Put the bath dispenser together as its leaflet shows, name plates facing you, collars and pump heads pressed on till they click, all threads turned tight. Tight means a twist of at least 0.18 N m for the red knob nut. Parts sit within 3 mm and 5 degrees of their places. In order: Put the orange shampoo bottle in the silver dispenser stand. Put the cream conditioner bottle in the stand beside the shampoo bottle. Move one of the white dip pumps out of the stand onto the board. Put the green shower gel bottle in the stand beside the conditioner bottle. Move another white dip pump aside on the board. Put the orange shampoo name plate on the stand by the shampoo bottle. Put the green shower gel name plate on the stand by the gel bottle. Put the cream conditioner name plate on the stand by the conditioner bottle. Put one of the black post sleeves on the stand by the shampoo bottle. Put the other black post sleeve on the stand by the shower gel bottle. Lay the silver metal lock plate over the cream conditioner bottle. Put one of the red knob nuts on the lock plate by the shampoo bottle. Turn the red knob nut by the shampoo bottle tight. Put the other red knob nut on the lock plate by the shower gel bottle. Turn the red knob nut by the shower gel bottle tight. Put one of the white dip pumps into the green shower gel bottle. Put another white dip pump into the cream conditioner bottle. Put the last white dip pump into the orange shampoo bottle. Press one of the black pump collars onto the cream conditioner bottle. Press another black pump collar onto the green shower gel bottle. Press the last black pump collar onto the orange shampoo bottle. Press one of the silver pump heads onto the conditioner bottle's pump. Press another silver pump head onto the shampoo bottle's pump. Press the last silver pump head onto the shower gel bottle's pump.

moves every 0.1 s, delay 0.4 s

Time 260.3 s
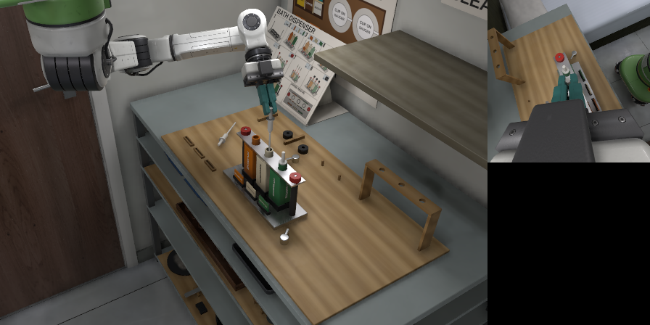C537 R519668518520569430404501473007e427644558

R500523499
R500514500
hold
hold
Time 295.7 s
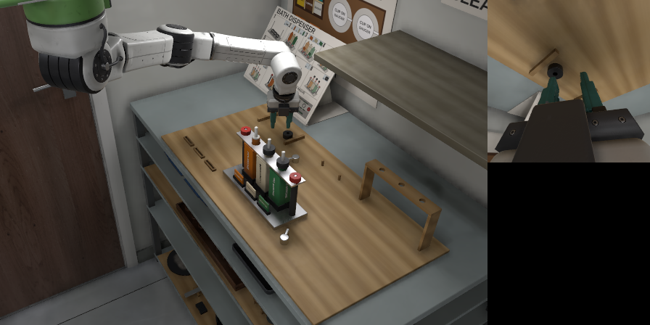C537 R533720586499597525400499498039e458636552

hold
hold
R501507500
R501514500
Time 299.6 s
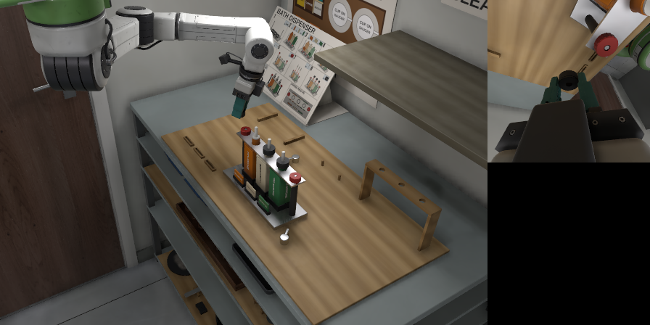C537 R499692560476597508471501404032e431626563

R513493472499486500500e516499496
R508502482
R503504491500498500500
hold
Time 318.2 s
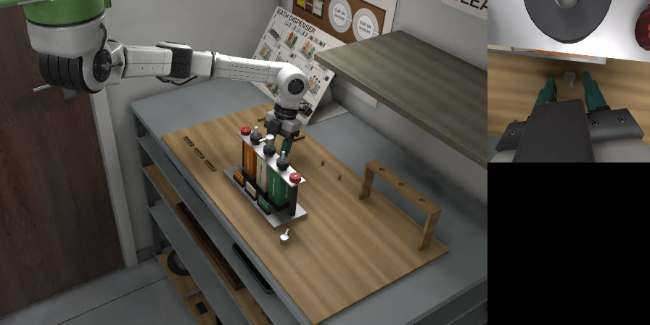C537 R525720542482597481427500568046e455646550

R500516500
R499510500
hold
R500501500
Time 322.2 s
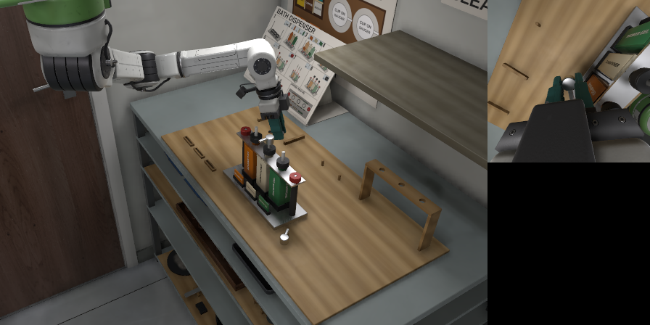C537 R528700543526597495480500402022e432654552

R495483498500469500500e507499499
R486473490500479500500e501495502
R476465483500491500500e493491506
R470469479e485484511
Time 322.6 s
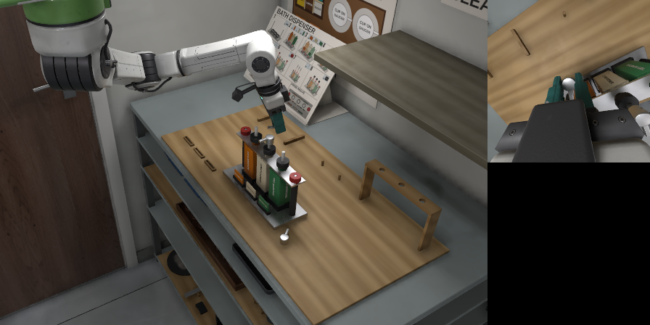C537 R527694544525596508528500404022e432654552

R469480478e481478514
R475494482e483480512
R483503488e487490506
R492505493
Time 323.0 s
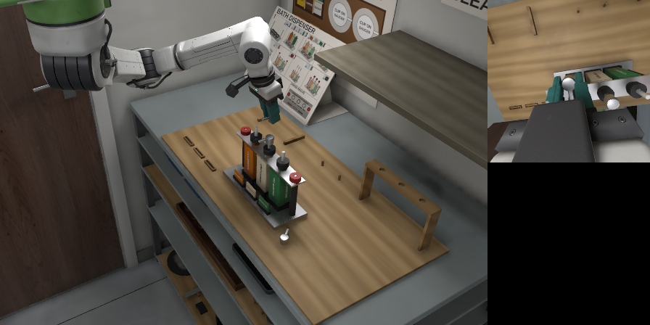C537 R520683539523596514551500414022e432652553

hold
hold
hold
R499505500
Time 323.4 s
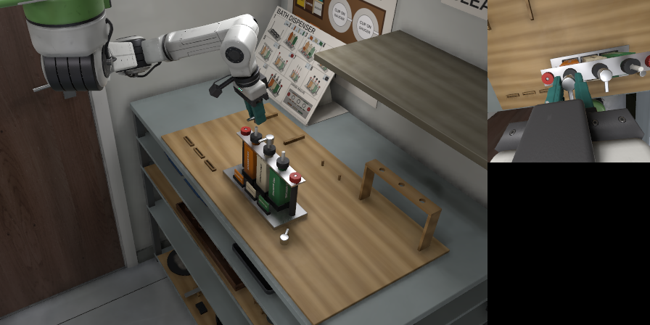C537 R511680533523596514551500414022e426646557

R499510500
R499511500
R500508500
R500505500500499500500
hold
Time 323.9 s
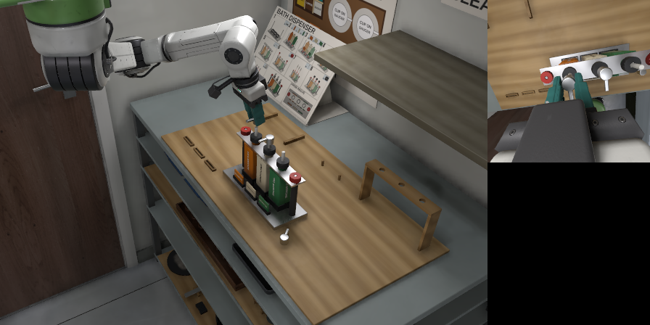C537 R511681532522597514551500414022e425646557

hold
hold
R500506500
R500511500
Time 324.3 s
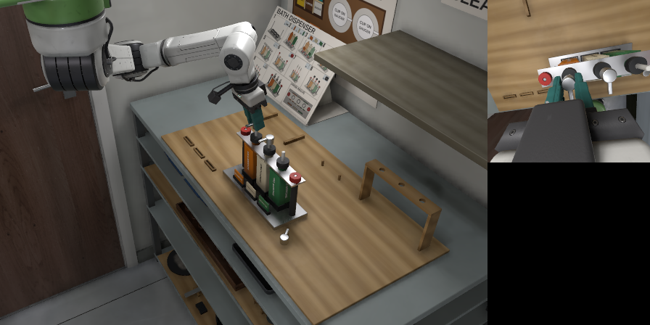C537 R511685532523596514551500414022e424648556

R500511500
R500511500
R500508500
hold
hold
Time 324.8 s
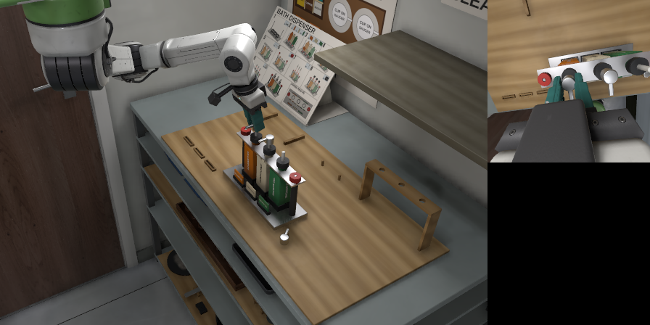C537 R511686532523596514552500414022e424649556

R500502500
R500498500
R500497500
hold
hold
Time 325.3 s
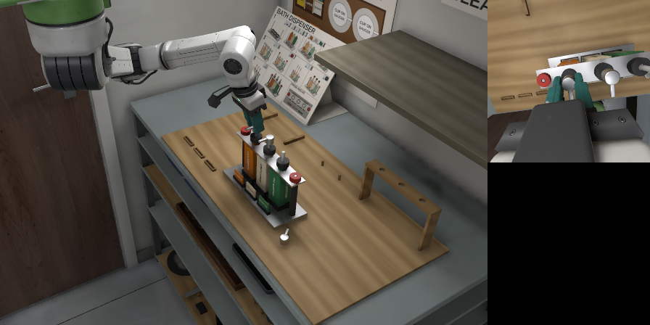C537 R511687532523596514552500414022e423650555

R500499500
R500500500500500500516
R500501500
hold
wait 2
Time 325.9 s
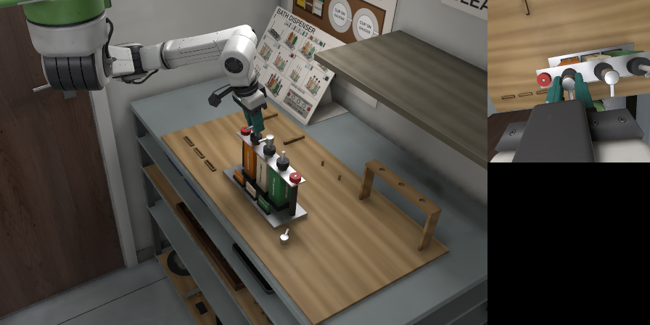C537 R511687532522597513552500414022e424649555

hold
hold
hold
R499490499
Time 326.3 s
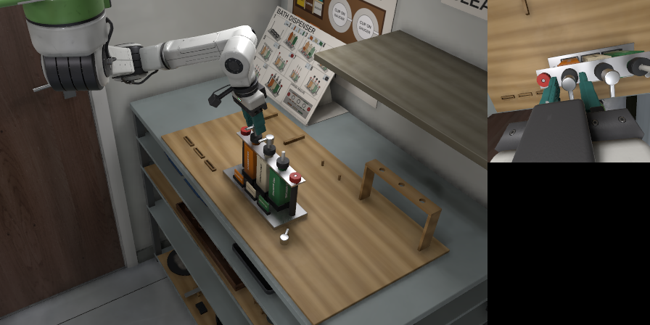C537 R511687532522597513552500414038e424650555

R498481499500500500508
R490476494500499500500e499483508
R482478486499497501500e496473512
R483486472499493502500e506465514
R491497460498490503500e524466510
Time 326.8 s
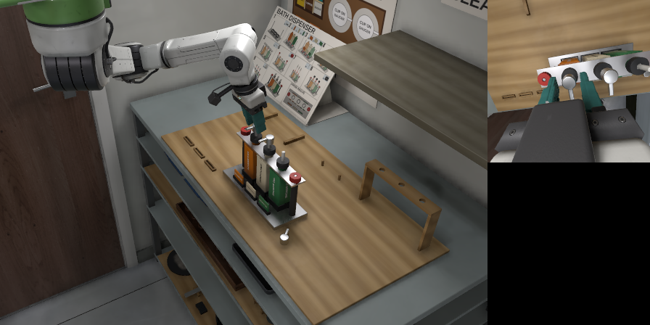C537 R511685532522597514552500414038e424649556

R503507453497489504500e542481501
R514512453496489504500e553489494
R521514453496489504500e557498488
R523515454497488503500e556505482
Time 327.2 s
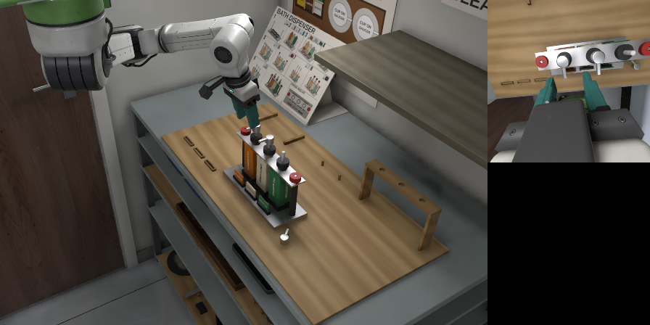C537 R505677524520597514558500418046e424639560

R523515454497488503500e554501479
R523516454496489503500e550502476
R523516454496489502500e544510473
R522518455496489502500e539517470
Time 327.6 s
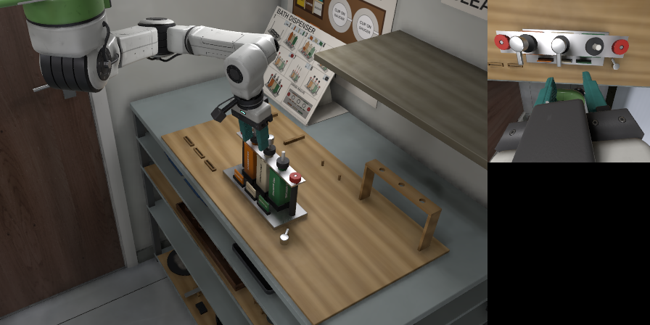C537 R511682504512599512570500429046e445633558

R521523459496488502500e532519470
R518531463496488502500
R513539472496489502500
R509545481496489501500
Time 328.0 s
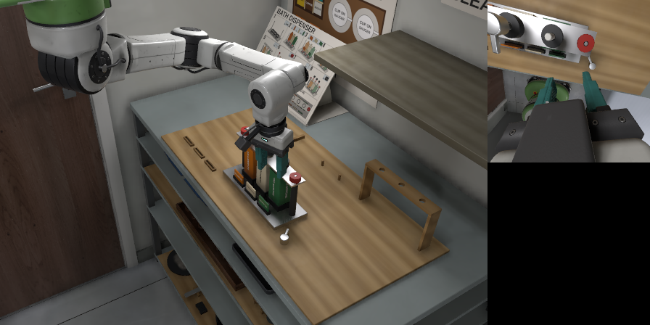C537 R521689485506599509581500442046e466635548

R505545490496491501500
R501540496497493500500e491521493
R500530500498496500500
R500521501
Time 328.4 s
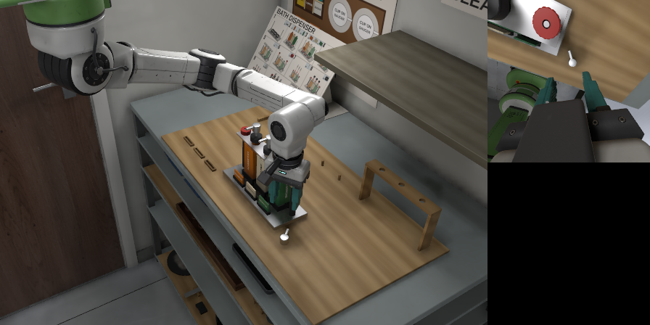C537 R527704471501600504590501457046e477645536

R500511500
hold
hold
hold
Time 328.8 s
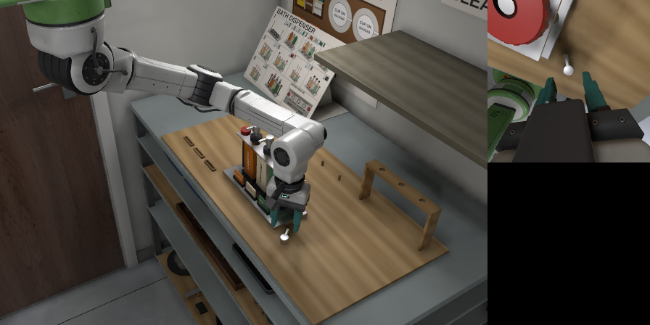C537 R528719469499600500594501465046e474654531

R500507500
R499514501
R499520501500501500500
R500521501
R500518500e498505497
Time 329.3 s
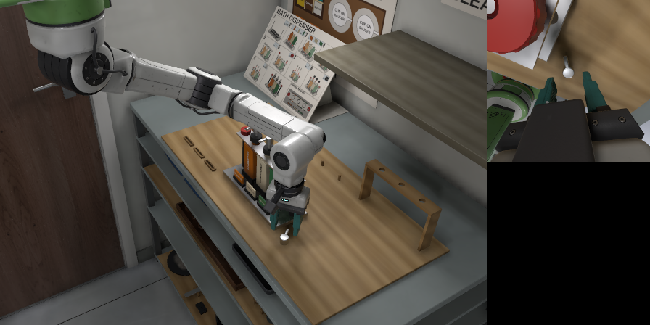C537 R528721469500600500594500465046e474656531

R499513500e500503498
R500507500
hold
hold
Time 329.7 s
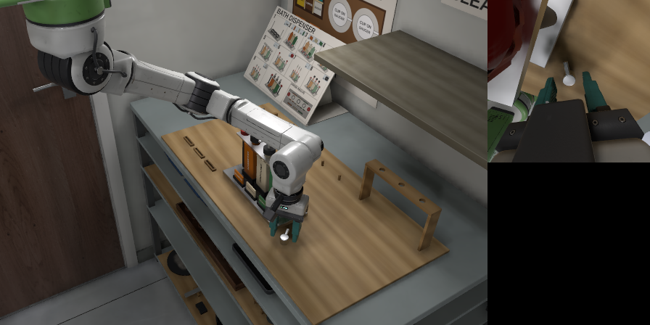C537 R528728470500600500593500464046e472659530

R500499500500500500467
hold
hold
hold
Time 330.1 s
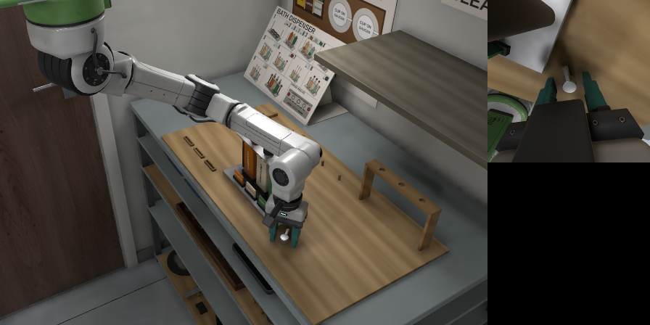C537 R528732470500600500593500464046e472660529

hold
hold
hold
hold
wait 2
